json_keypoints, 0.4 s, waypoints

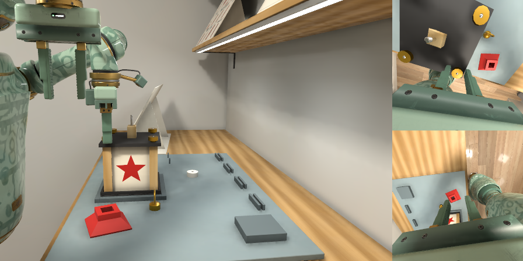R 363 -301 291, 0 0 -100, -99 -11 0, 35. L 392 -55 168, 0 0 -100, 11 -99 0, 34. Base. Camera 487 -805 322, 16 97 -18, 99 -16 2
{"right": {"points": [362.3, -300.6, 411.3, 390.0, -297.9, 291.3, 335.2, -304.0, 291.2]}, "left": {"points": [392.4, -54.9, 288.3, 395.1, -81.2, 168.3, 389.1, -28.0, 168.4]}, "base": [0.0, 0.0, 0.000]}

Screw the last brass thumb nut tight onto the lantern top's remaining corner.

{"right": {"points": [362.3, -300.6, 411.2, 390.0, -297.9, 291.3, 335.1, -304.0, 291.2]}, "left": {"points": [391.8, -53.9, 288.3, 412.9, -69.6, 168.2, 369.6, -38.1, 168.4]}}
